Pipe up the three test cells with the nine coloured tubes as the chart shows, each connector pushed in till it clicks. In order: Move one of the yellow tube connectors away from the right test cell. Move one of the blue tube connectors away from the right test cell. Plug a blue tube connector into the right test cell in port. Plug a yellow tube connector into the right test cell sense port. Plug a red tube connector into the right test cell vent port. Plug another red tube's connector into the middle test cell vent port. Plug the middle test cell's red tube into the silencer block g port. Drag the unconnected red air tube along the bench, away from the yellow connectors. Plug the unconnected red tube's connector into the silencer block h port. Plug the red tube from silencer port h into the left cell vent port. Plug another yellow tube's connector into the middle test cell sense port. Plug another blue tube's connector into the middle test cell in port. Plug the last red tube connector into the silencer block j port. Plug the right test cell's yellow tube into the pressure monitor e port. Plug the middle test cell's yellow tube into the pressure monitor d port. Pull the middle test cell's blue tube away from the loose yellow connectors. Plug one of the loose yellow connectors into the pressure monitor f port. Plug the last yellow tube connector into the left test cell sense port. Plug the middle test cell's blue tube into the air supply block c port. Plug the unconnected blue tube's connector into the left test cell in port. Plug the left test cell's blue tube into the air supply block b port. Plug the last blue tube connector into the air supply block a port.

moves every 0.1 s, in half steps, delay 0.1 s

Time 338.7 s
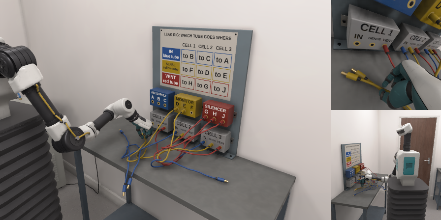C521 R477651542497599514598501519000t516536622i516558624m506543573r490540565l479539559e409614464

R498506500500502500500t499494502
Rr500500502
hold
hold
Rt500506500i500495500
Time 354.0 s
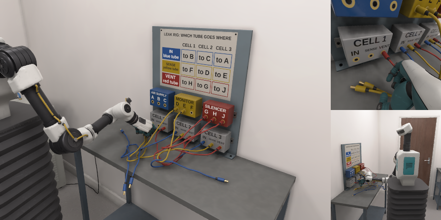C521 R478649549499591541600500503015t517525606i518566607m506544573r490540566l479539559e408614463

Rt501504500m500500501
Rt500503499i500497499l500500499
R491496509499498494500t500502500i500499500r501500500l501500500
R479494523500492484500t500502499i500497499m500500499r501500499l501500499
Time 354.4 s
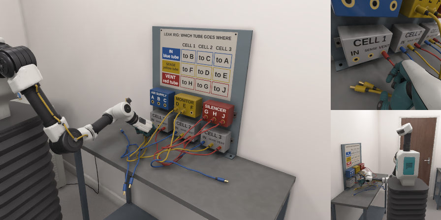C521 R478649550500591540600499503010t517529606i518564607m506544574r490540566l478539559e407614463

R474500542501484476500t500500501i500501501m500500501r501500500l501500500
R478512558502480471500i500501500
R487522564502480471500m500500501r500500501
R494528557500482474500
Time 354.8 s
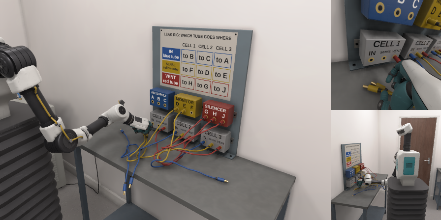C521 R474651560511590542597481515010t517529607i518565608m506543575r491540566l479539559e399617470

R496532543499486480500
R497538521
R499528504
R498514498
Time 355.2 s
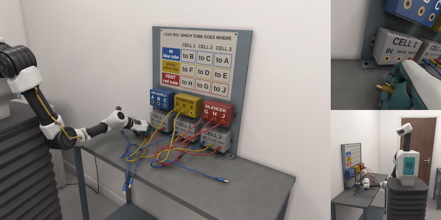C521 R474658566517589542594473521010t517529607i518565607m506543575r491540566l479539559e397617475

hold
hold
Rt500499500
R498502498500498500500
